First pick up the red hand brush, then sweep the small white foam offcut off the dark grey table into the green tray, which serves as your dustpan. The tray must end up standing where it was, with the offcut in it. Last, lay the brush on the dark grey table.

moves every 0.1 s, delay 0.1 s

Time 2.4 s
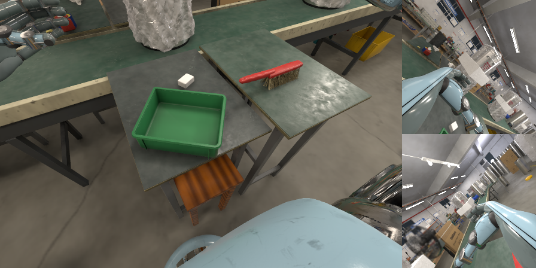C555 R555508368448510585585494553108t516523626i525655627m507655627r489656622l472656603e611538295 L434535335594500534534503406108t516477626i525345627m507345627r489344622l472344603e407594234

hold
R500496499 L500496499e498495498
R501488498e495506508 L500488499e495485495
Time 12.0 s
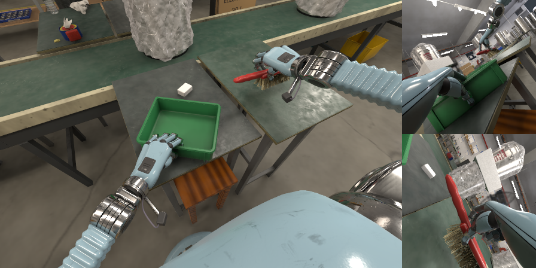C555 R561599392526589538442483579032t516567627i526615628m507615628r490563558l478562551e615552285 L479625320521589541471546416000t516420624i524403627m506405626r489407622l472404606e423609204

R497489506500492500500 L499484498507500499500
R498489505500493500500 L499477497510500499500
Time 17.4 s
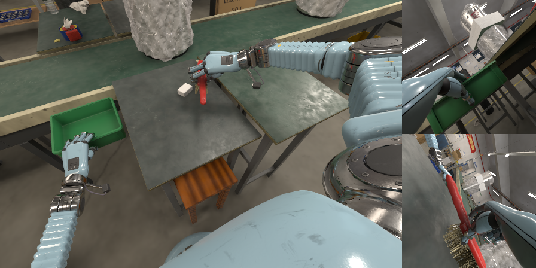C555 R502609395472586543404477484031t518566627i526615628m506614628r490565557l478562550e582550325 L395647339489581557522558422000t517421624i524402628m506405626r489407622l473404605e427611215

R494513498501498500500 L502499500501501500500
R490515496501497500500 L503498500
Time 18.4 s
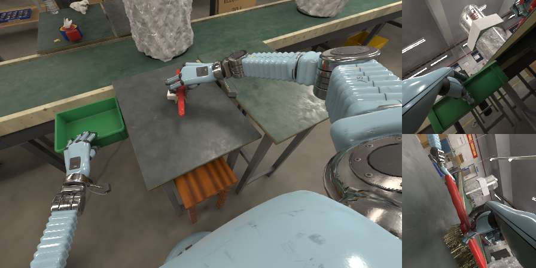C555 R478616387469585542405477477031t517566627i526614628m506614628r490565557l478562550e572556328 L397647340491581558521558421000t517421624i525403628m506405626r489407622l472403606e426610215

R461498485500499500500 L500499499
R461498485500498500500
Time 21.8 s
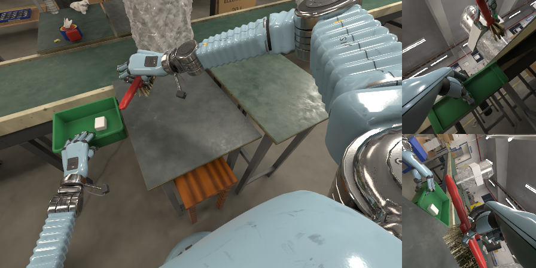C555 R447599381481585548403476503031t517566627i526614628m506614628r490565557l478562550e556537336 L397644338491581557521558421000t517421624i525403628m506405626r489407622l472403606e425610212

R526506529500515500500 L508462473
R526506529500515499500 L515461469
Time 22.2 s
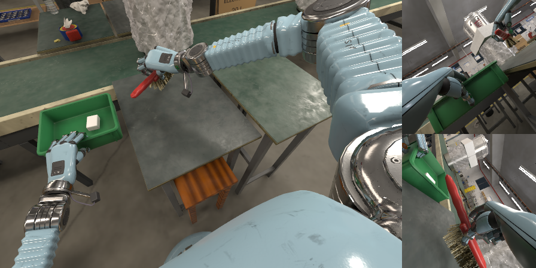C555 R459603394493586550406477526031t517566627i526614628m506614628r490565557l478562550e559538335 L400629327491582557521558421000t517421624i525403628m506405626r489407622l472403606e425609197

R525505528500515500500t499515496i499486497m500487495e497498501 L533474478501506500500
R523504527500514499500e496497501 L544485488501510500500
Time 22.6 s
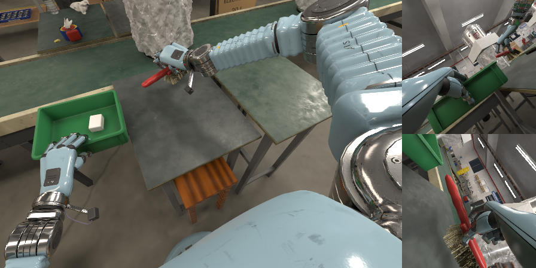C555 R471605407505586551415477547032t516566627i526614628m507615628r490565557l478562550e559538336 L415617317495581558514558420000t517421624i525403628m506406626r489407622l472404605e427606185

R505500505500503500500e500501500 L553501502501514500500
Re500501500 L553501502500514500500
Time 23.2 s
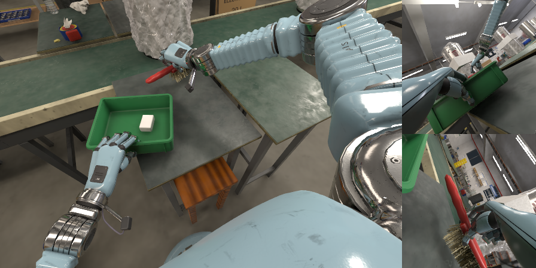C555 R474606410509586550418478553032t515566626i526614628m507615628r490565557l478562550e559539336 L451618318513582556490557419000t517421624i525403628m506406626r489407622l472404605e423605189

L551502502500514500500
L548504502501513499500
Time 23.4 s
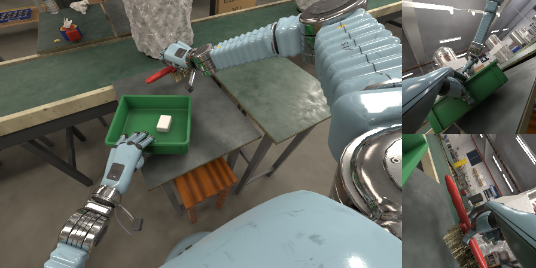C555 R474606410509586550418478553032t515566626i526614628m507615628r490565557l478562550e559539336 L463619319519582554481557420000t517421624i525403628m506406626r489407622l472404605e421606194

L534511501501509499500
L518516501501505500500
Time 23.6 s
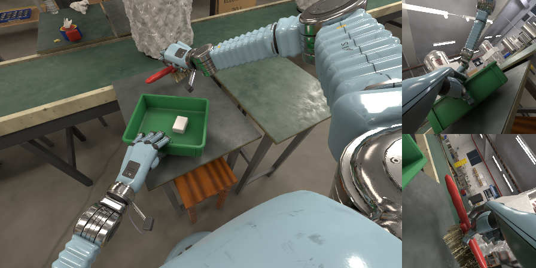C555 R474606410509586550418478553032t515566626i526614628m507615628r490565557l478562550e559539336 L474620319524582551473557422000t517421624i525403628m506406626r489407622l472404605e420606199

L507513500
Rt501515498 L502507500
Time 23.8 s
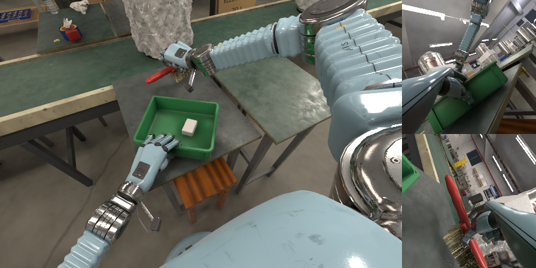C555 R474606410509586550418478553032t515566626i526614628m507615628r490565557l478562550e559539336 L478624319526582550470557423000t517421624i525403628m506406626r489407622l472404605e421607201

hold
hold
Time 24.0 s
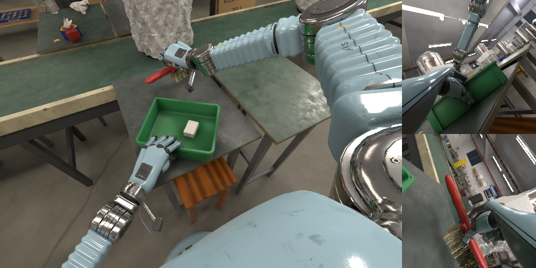C555 R474606410509586550418478553032t516566627i526614628m507615628r490565557l478562550e559539336 L479625319526582551470557423000t517421624i525403627m506406626r489407622l472404605e421607201

hold
L500501499
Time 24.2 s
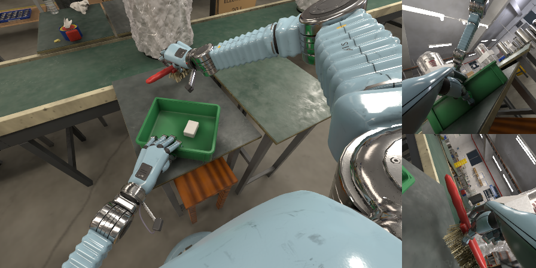C555 R474606410509586550418478553032t516566627i526614628m507615628r490565557l478562550e559539336 L479625319526582551470557423000t517421624i525403628m506406626r489407622l472404605e421607201

L500502500500500499500t499495500i498508496l501502500
Lt500497500i499503499m500501500l500501500
L500502499500500500500t500501500i500499500m500499500r500499500l500499500
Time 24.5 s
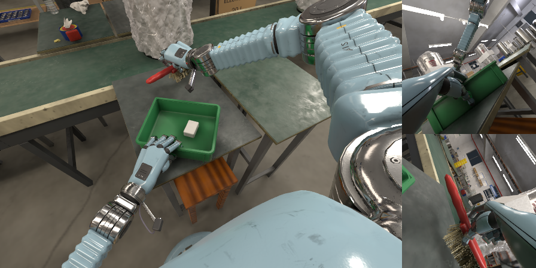C555 R474606410509586550418478553032t516566627i526614628m507615628r490565557l478562550e559539336 L479625319527582550470557423001t517421625i525403627m506406626r489407622l472404605e421607201

L500502500t500503499i500497500m500497500r500496500l500497500
Lt500505500i500496499m500495499r500494500l500497500
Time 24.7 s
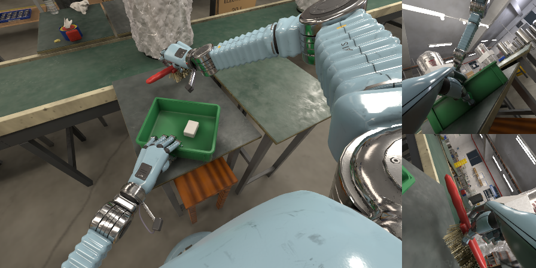C555 R474606410509586550418478553032t516566627i526614628m507615628r490565557l478562550e559539336 L479625319527582550470557423002t517422625i525401628m507405626r489407622l472403605e421607201

Lt500518502i499485500m500477500r500477500l500476501
Lt500523503i500481500m500480501l500479501
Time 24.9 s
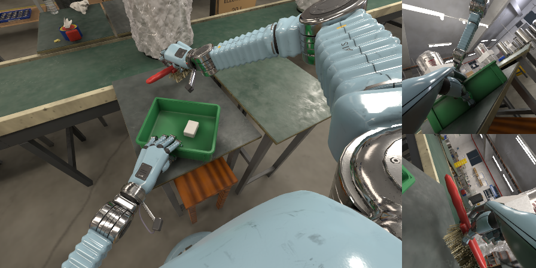C555 R474606410509586550418478553032t516566627i526614628m507615628r490565557l478562550e559539336 L479626319527582550470557423008t517425625i525399628m506402626r489403622l472401605e421607201

Lt500515502i500486500m500486501r500485500l500483499
Lt499513501i500495500r500495500l500495499
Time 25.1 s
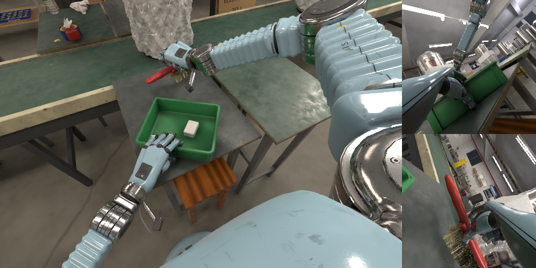C555 R474606410509586550418478553032t516566627i526614628m507615628r490565557l478562550e559539336 L479625320527582551470557424031t517434627i525387628m507386627r489386623l472383607e421607201

Lt500508499
Lt500513498
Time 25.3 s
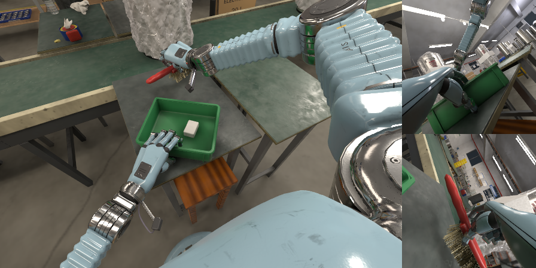C555 R474606411509586550418477553032t516566627i526614628m507615628r490565557l478562550e559539336 L479624320527582551470557424039t516437629i525381628m507382627r489382623l472379606e421607202

Lt500511497
Lt500514497
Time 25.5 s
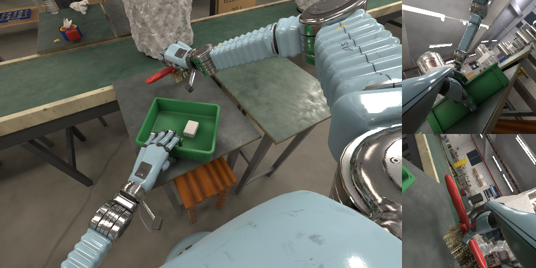C555 R474606410509586550418478553032t516566627i526614628m507615628r490565557l478562550e559539335 L479624320527582551470557424039t517438628i525382628m507382627r489382623l472378606e421607201

Rt502515497i498486497 Lt499514497
Lt499515498
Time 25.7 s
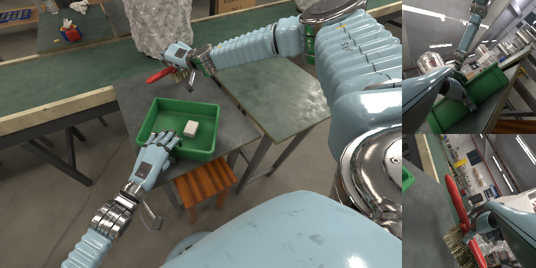C555 R474606410509586550418478553032t516566627i526614628m507615628r490565557l478562550e559539336 L479624320528582551470557424041t517439627i525382628m507382627r489382623l472378606e421607202

Lt499517498
Lt499518498
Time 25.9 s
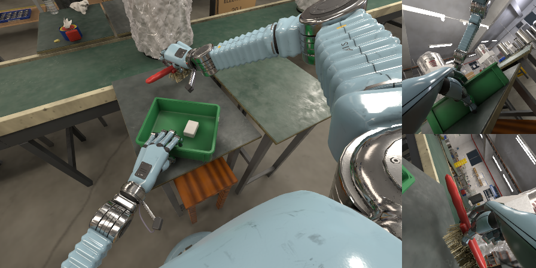C555 R474606410509586550418478553032t516566627i526614628m507614627r490565557l478562550e559539336 L479624320527582551470557424040t517438627i525382628m507382627r489382623l472378606e421607202

Lt499519497
Lt498519497
Lt498519497
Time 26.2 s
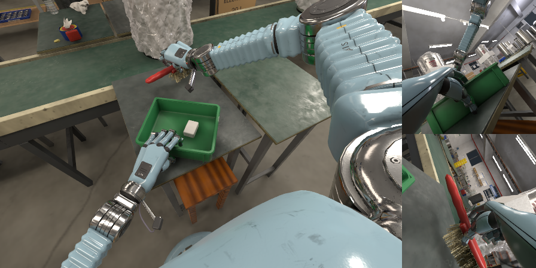C555 R474606410509586550418477553032t517566627i526614628m507614627r490565557l478562550e559539336 L479624320528581551470558424042t517440627i525382628m507382627r489382623l472378606e421607202

R499500499 L499506497t498520497
R500504499 L498501497t498520497
R500510500 L498494497t499520497
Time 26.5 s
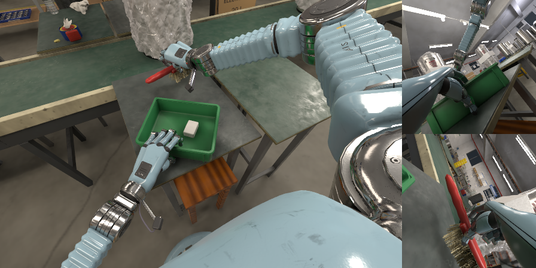C555 R474606410509586550418478553032t517566627i526614628m507614627r490565557l478562550e559539336 L479624320528581551471558424044t516442627i525382628m507382627r489382623l472378606e421607202

R500518501501501500500 L498481497t499517497
R501523500e494518500 L498467497t499506498
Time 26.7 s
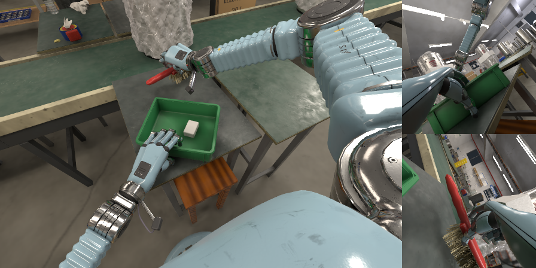C555 R474609410509586550418478553032t517566627i526614628m507614627r490565557l478562550e559541336 L478622319527582550470557423051t516450628i525382628m507382627r489382623l472378606e421607201

R500518499 L492463494500501500500t500492499
R500510500 L483465490500502500500t500488499
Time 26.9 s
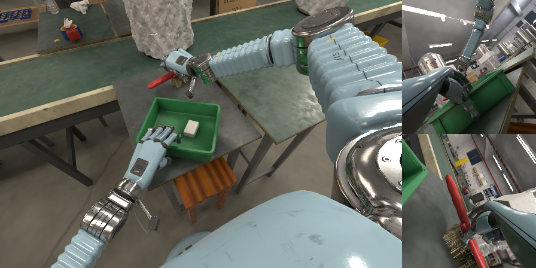C555 R474614411509586550418477553032t517566627i526614628m507614627r490565557l478562550e557545335 L478615319527582550470557423054t516453628i525382628m507382627r489382623l472378606e419606201

R500506499 L470475484501503500500
R500503499 L459486480501505500500
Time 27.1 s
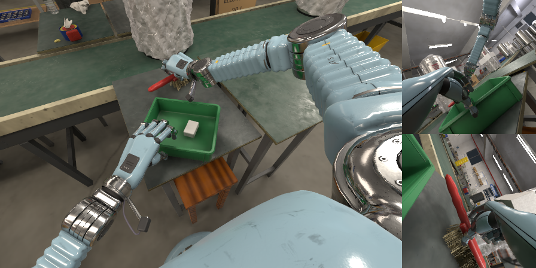C555 R474617411509586550419477553032t517566627i526614628m507614627r490565557l478562550e557547335 L474608317527582550469556423045t516444628i525382628m507382627r489382623l472378606e412602201

L453491477500505499500t500499500
L452492477500505499500t500501500
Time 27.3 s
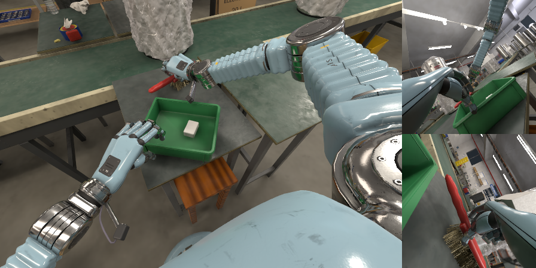C555 R474618411509586551418477553032t517566627i526614628m507614627r490565557l478562550e557548335 L466604312529582549466557425041t516439627i525382628m507382627r489382623l472378606e402591197

L454493478500505500500
L457493480500505500500
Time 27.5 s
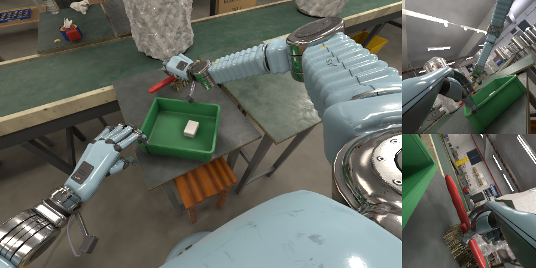C555 R474618411509586551418477553032t517566627i526614628m507614627r490565557l478562550e557548335 L455602307531582548464557426041t516439627i525382628m507382627r489382623l472378606e392577192

L468495485
L480498491499502500500
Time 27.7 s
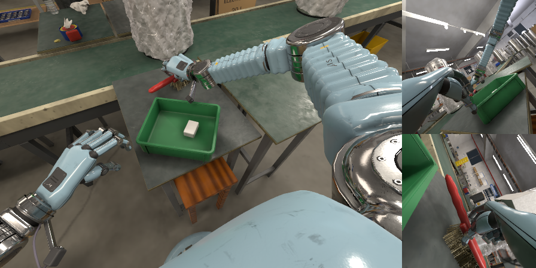C555 R474618411509586551418477553032t517566627i526614628m507614627r490565557l478562550e557548335 L446600302533582547461557428041t516439627i525382628m507382627r489382623l472378606e387562190

L491500496
L497500499
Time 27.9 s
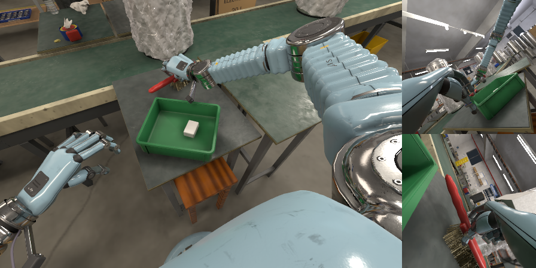C555 R474618411509586551418477553032t517566627i526614628m507614627r490565557l478562550e557548335 L441600300534582546460557428041t516440627i525382628m507382627r489382623l472378606e385556189

hold
hold
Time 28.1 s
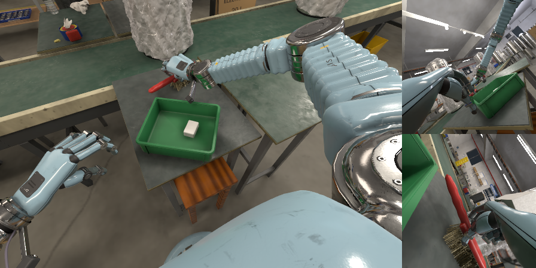C555 R474618411509586551418477553032t517566627i526614628m507614627r490565557l478562550e557548335 L440600300534582546460557428041t516440627i525382628m507382627r489382623l472378606e385555189

hold
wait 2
L500501500
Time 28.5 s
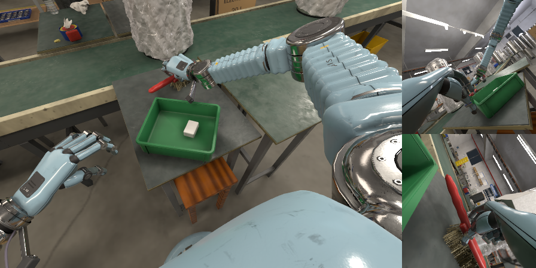C555 R474618411509586551418477553032t517566627i526614628m507614627r490565557l478562550e557548335 L440600300534582546460557428041t516440627i525382628m507382627r489382623l472378606e385555189

hold
hold
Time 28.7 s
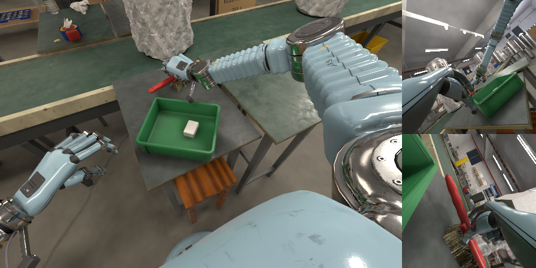C555 R474618411509586551418477553032t517566627i526614628m507614627r490565557l478562550e557548335 L440600300534582546460557428041t516440627i525382628m507382627r489382623l472378606e385555189

hold
Rt500508499i499493499m500493498
Rt500501500i500499500m500499500
Rt500498500i500502500m500502500
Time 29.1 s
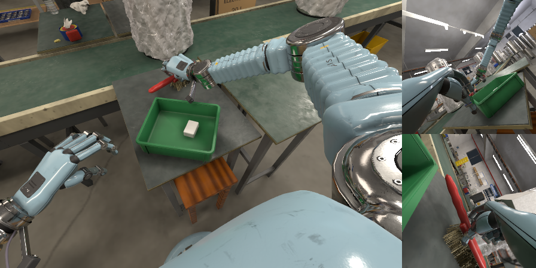C555 R474618411509586551418477553032t517566627i526615628m507615627r490565557l478562550e557548335 L440600300534582546460557428041t516440627i525382628m507382627r489382623l472378606e385555190

Rt500496500i500504500m500504500
R500501500t500488500i500510499m500510499r500500502l500500502
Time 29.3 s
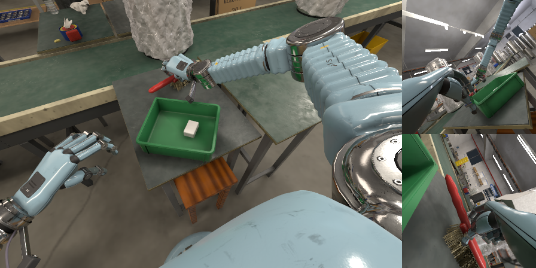C555 R474618411509586551418477553035t517565627i526616628m507616628r490565557l478562550e557548335 L440600300534582546460557428041t516440627i525382628m507382627r489382623l472378606e385555190

Rt500481500i500517499m500517499r500496505l501499507
Rt500486500i500511499m500511499r500499506l501499505
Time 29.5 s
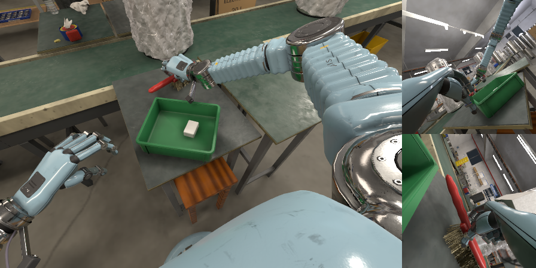C555 R474618411509586551418477553044t516560627i526621628m507620628r490565558l478562551e557548335 L440600300534582546460557428041t516440627i525382628m507382627r489382623l472378606e385555190

R501499500t500493500i500503500m500503500r500498506l502499507
Rt499499500r500501508l501500505
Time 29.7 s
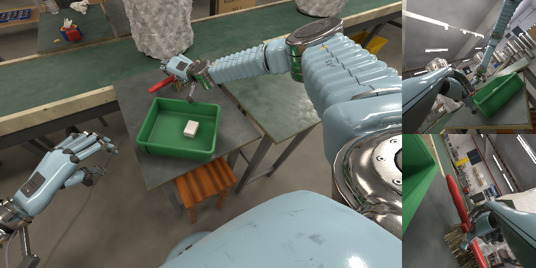C555 R474618411509586551418477553066t517549628i526632627m507632627r490562562l478561556e557548335 L440600300534582546460557428041t516440627i525382628m507382627r489382623l472378606e385555189

Ri500498500l501500505
Rm500499500r500501505
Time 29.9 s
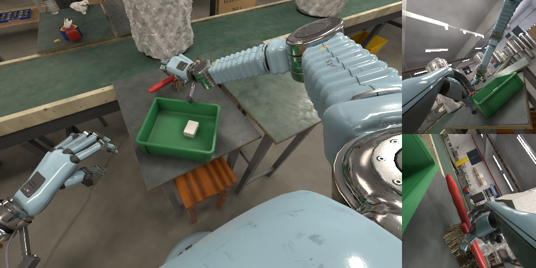C555 R474618411509586551418477553066t516548628i526630627m507630627r491562566l479561560e557548335 L440600300534582546460557428041t516440627i525382628m507382627r489382623l472378606e385555190

hold
hold
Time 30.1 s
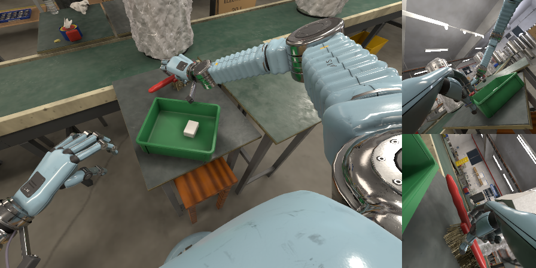C555 R474618411509586551418477553065t516548628i526630627m507630627r491563570l479561562e557548335 L440600300534582546460557428041t516440627i525382628m507382627r489382623l472378606e385555190

hold
R500497500
R500493500
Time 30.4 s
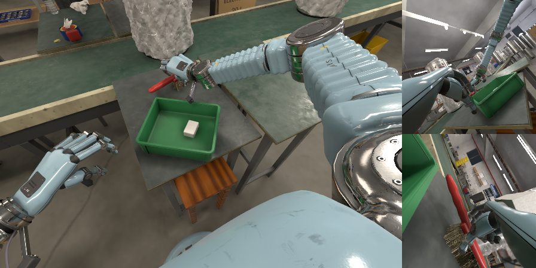C555 R474618411509586551418477553064t516548628i526629627m507629627r491563571l479561562e557548335 L440600300534582546460557428041t516440627i525382628m507382627r489382623l472378606e385555190

R500486500
R500477499
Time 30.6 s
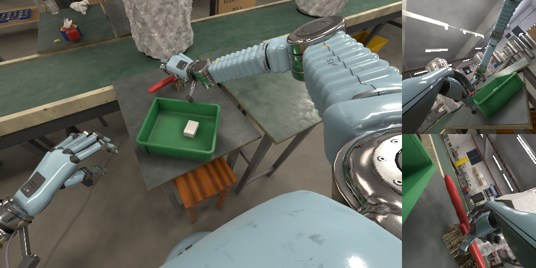C555 R474617411509586551418477553064t516548628i526629627m507629627r491563571l479561562e557547335 L440600300534582546460557428041t516440627i525382628m507382627r489382623l472378606e385555189

R503469500
R509464503
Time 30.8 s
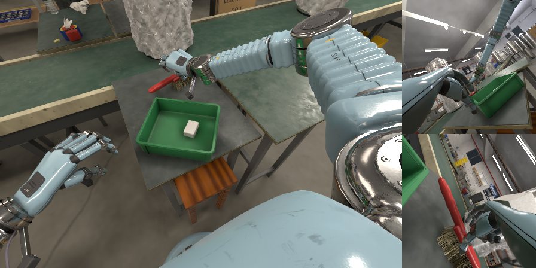C555 R474612411509586551418477553064t516548628i526629627m507629627r491563571l479561562e558544336 L440600300534582546460557428041t516440627i525382628m507382627r489382623l472378606e385555189

R515462505
R521461506e516466494
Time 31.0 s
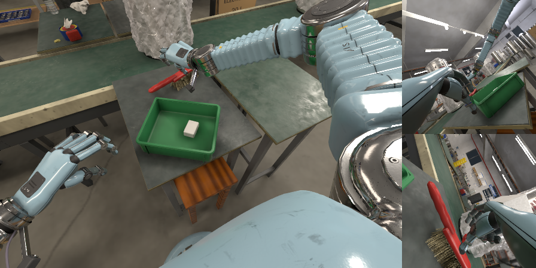C555 R476604411509586551418477553064t516548628i526629627m507629627r491563571l479561562e561537335 L440600300534582546460557428041t516440627i525382628m507382627r489382623l472378606e385555190

R521467506
R515477504
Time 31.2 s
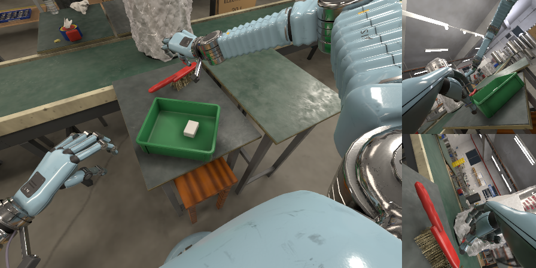C555 R480595413509586551418477553064t516548628i526629627m507629627r491563571l479561562e564530334 L440600300534582546460557428041t516440627i525382628m507382627r489382623l472378606e385555190

R508488502
R503495502
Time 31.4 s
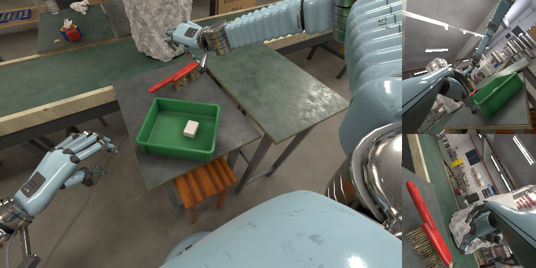C555 R484590414509586551418477553064t516548628i526629627m507629627r491563571l479561562e567526333 L440600300534582546460557428041t516440627i525382628m507382627r489382623l472378606e385555190

hold
hold
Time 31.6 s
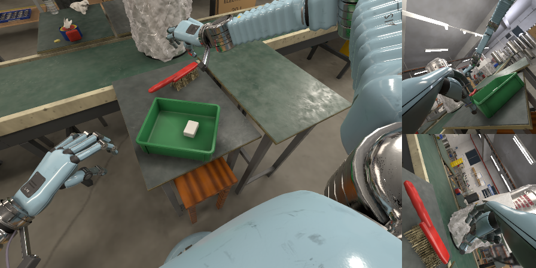C555 R485589414509586551418477553064t516548628i526629627m507629627r491563571l479561562e567525333 L440600300534582546460557428041t516440627i525382628m507382627r489382623l472378606e385555190

hold
hold
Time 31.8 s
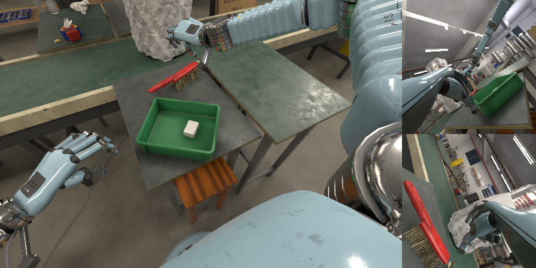C555 R485589414509586551418477553064t516548628i526629627m507629627r491563571l479561562e567525333 L440600300534582546460557428041t516440627i525382628m507382627r489382623l472378606e385555189

hold
hold
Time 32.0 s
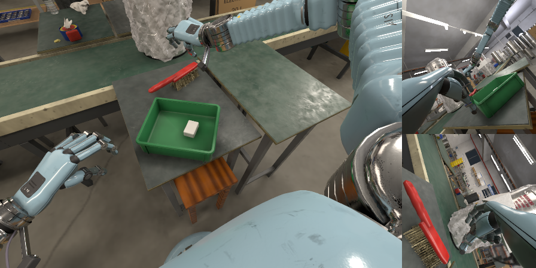C555 R485589414509586551418477553064t516548628i526629627m507629627r491563571l479561562e567525333 L440600300534582546460557428041t516440627i525382628m507382627r489382623l472378606e385555190

hold
hold
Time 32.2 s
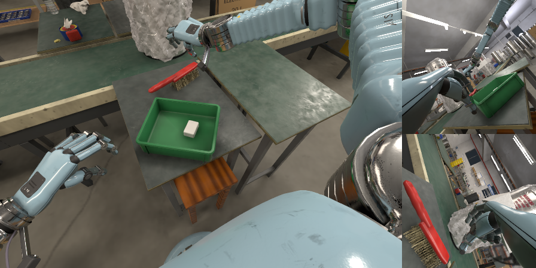C555 R485589414509586551418477553064t516548628i526629627m507629627r491563571l479561562e567525333 L440600300534582546460557428041t516440627i525382628m507382627r489382623l472378606e385555190

hold
hold
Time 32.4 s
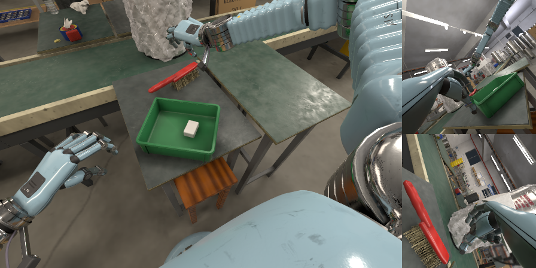C555 R485589414509586551418477553064t516548628i526629627m507629627r491563571l479561562e567525333 L440600300534582546460557428041t516440627i525382628m507382627r489382623l472378606e385555190

done
